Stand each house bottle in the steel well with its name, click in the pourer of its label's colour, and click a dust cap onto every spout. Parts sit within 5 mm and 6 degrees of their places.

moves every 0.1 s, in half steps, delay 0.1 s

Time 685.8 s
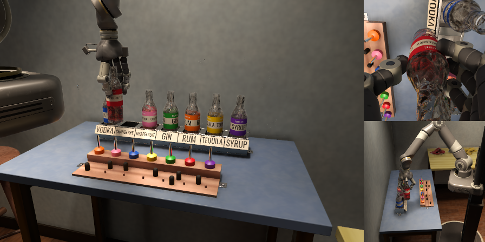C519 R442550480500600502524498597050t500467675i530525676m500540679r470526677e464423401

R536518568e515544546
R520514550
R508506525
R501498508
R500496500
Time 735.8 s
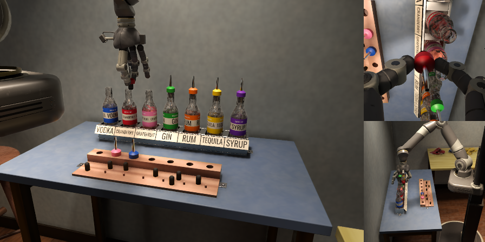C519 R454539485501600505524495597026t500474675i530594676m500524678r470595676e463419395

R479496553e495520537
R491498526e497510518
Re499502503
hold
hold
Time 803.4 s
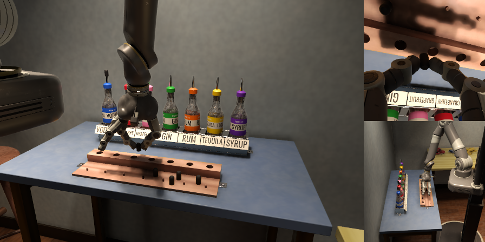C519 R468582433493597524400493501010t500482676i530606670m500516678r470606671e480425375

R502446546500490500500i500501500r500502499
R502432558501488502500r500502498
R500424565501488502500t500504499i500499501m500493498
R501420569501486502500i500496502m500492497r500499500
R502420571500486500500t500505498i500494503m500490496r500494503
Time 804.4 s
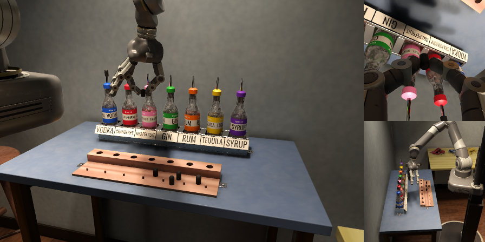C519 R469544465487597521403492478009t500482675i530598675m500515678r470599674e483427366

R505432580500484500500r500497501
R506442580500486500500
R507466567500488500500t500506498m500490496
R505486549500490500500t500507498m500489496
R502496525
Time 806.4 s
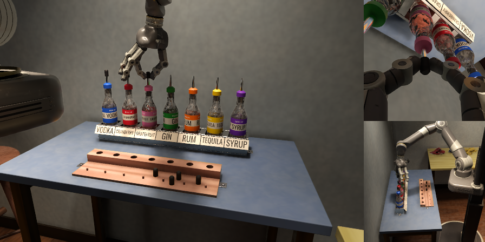C519 R471537489484597519407492463007t500484675i530595676m500515677r470595676e487435384

Rt500530484m500454471
R500510500t500533481m500450466
R501496497
R501482497
R500482500r500499500
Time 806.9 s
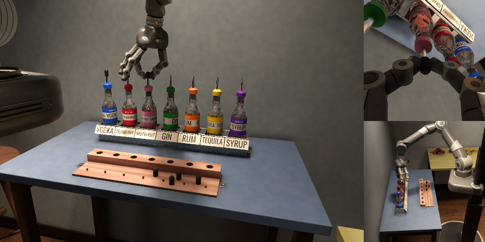C519 R471537489484597519407492463006t500485674i530595676m500514677r470595676e487435383

hold
hold
hold
hold
R499496498
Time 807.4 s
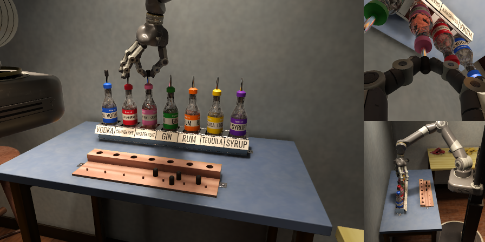C519 R471535489484597519407492463006t500485674i530595676m500514677r470594676e486434383

hold
hold
hold
hold
hold
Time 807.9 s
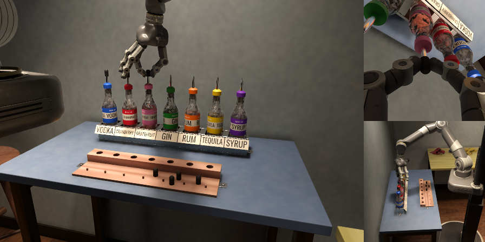C519 R471535489484597519407492463006t500485674i530595676m500514677r470594676e486434383

hold
hold
hold
hold
hold
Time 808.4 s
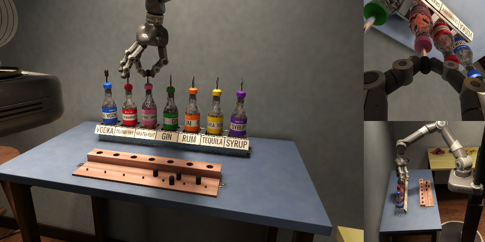C519 R471535489484597519407492463006t500485674i530595676m500514677r470594676e486434383

Rt500532482m500451466
hold
hold
hold
hold
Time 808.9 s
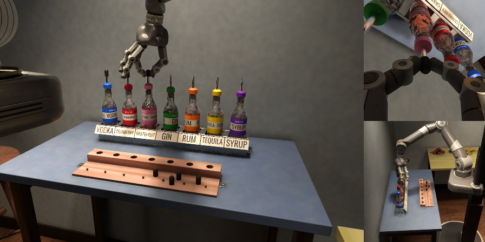C519 R471535489484597519407492463006t500485674i530595676m500514677r470594676e486434383

hold
hold
hold
hold
hold
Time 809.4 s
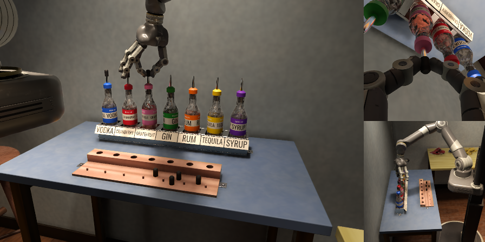C519 R471535489484597519407492463006t500485674i530595676m500514677r470594676e486434383

hold
hold
R500504500t500523489m500463479
R500510500t500507497m500488495
Rt500499500m500501500
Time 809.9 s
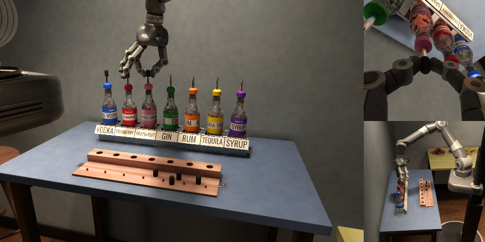C519 R471535489484597519407492463006t500485674i530595676m500515677r470594676e486435383

Rt500498500m500502500
Rt500497500m500503500
R499494498t500496500i500502499m500503500r500502499
R501482496t500492500i500515492m500506500r500514493
R501470489498500501500t500491500i500517491r500517491e498492486
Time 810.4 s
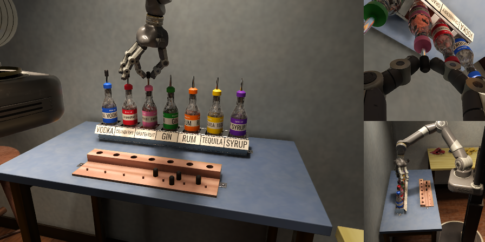C519 R471536489484597519407492463014t500481675i530595676m500518678r470594676e487435383

R504474467496506499500t500492500i500517490r500521488
R511490442495510497500t500497501i500515489r500515490
R511518423493512498500t500500501i500513490m500501500r500513491
R511546417493514498500i500510492r500508493
R514562418491514499500
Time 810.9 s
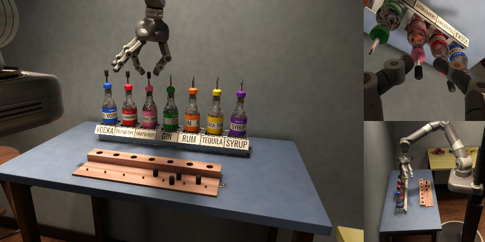C519 R472533477487598517405492470028t500472676i530619662m500524678r470619662e484429374

R513568422491512499500t500501500r500503497
R512570427493512498500
R512572427493512498500i500501499
R514574426493512498500e512510484
R513574429493512498500
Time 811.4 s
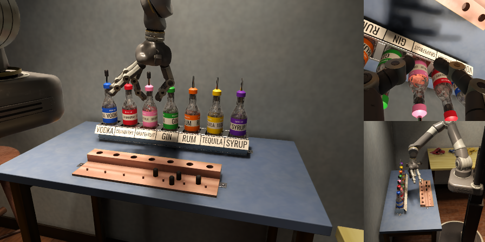C519 R476552456490599511402492482027t500473676i530624657m500524678r470624657e484428366

R513572429491512499500
R512572427491512499500
R512572427494512500500
R514570426494512500500
R514568424491512499500
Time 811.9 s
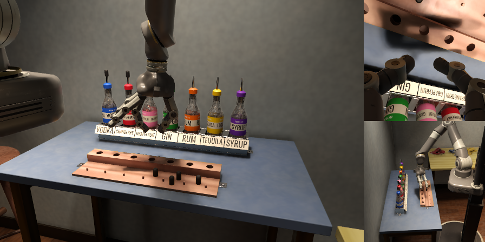C519 R480572435492599506400492494027t500473676i530625657m500524678r470624657e488432364

R511564429491512499500e517520501
R508552445493510498500
R508536460496506499500
R504518480
hold
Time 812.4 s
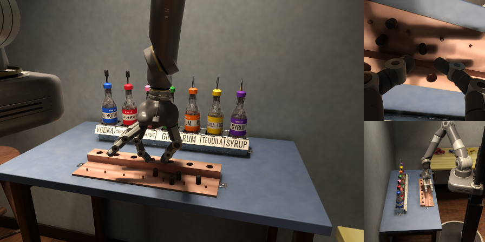C519 R483588418492600501400492504027t500473676i530625657m500524678r470624657e492437364

hold
hold
hold
hold
R498520501
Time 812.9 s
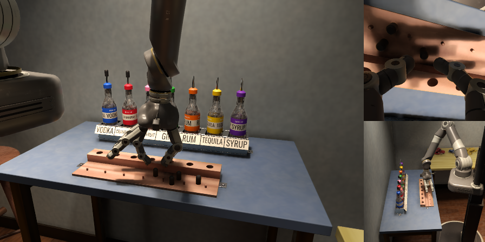C519 R483589418492600500400492505027t500473676i530625657m500524678r470624657e492437364

R496538499
R498536501
R500522500
R497512499
hold
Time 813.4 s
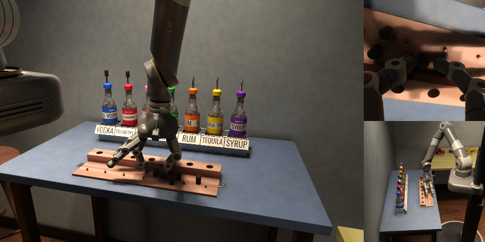C519 R482596418492600500400492505027t500473676i530625657m500524678r470624657e495442368

hold
hold
Rt500505500m500495500
hold
Rt500505500
Rt500505500m500495500
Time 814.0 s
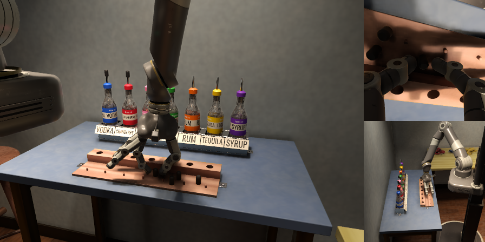C519 R482596418492600500400492505020t500477676i530625657m500520678r470624657e495442369

Rt500505500m500495500
Rt500505500m500495500
Rt500502500m500498500
Rt500503499i500499501m500496498r500499501
Rt500505497i500494505m500491496r500495504
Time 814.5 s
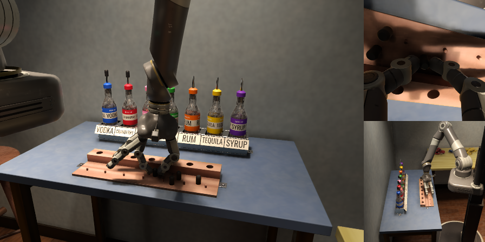C519 R482596418492600500400492505012t500481676i530625657m500517679r470624657e495442369

Rt500507497i500493506m500488495r500493506
R500492500i500492506m500489496r500492506
R500478500t500507498i500492506m500489496r500492506
R500476500i500492506r500492506
R500488500i500492505r500492505
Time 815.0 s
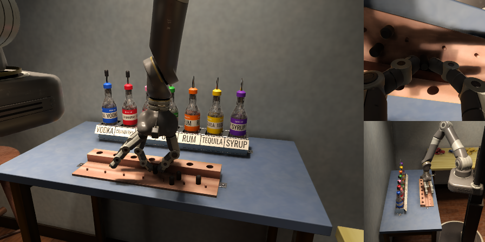C519 R482593418493600500400493505009t500482676i530615665m500515677r470615664e494440367

R502498499500502500500t500507497i500492505r500492505
Ri500492505r500492505
Ri500492505r500492505
R500490506i500492505r500492504
R502472518i500491504r500492504
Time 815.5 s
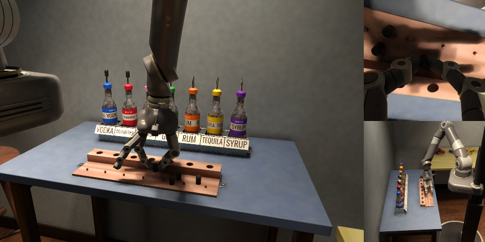C519 R482592418493600500400493505009t500482675i530603672m500515677r470603672e494439367

R503450535500502500500r500493504e486480488
R504430553500504500500e480474490
R506418565500506500500e475470495
R505416570500506500500e477472501
R505416570500506500500
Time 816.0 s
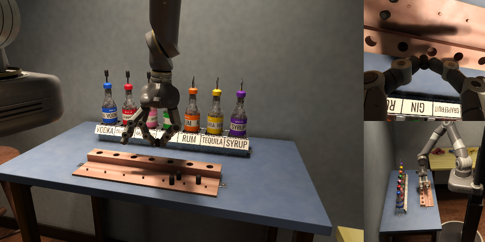C519 R484575431493600501401493509009t500482675i530595676m500515677r470595676e489433365

R507416569501506502500
R508416571501506502500
R508418573500506500500
R507418573500506500500
R505418576501506502500
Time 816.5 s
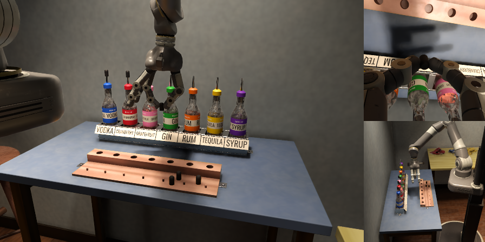C519 R486552450493600501401493514009t500482675i530595676m500515677r470595677e482426368

R507420575500506500500
R510424577500506500500e493502538
R511432582500506500500e500512546
R515444588500508500500
R518462582500508500500
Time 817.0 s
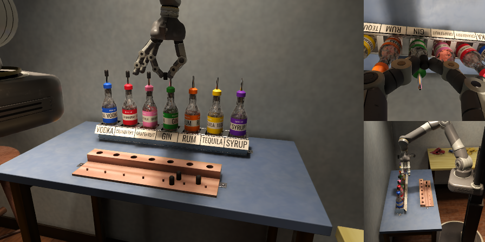C519 R488531472492600502402492520009t500482675i530595676m500515677r470595677e480425378

R519482565
R513494540500502500500
R507500515
hold
hold
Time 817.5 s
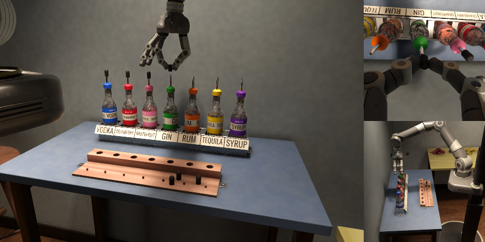C519 R491527484492600501403492523009t500482675i530595676m500515677r470595677e480431390

hold
R502510499501500502500t500515494i500505498m500477490r500505497
R503520497t500526487i500506498m500461477r500506497
R503526497501500502500t500534480i500503499m500451466r500504498
R502528499i500498501r500499500
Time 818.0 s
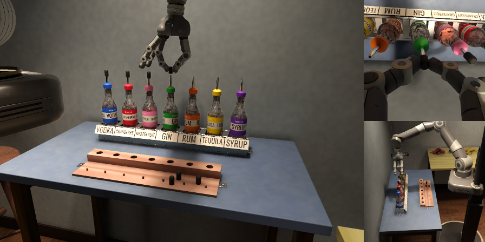C519 R492530484491600502403491523007t500483675i530600674m500514677r470599674e481431389

R500528500t500533481i500496502m500452467r500497501
R498528501t500532482i500496502m500451466r500496502
R498526501
R497526499
R498528501
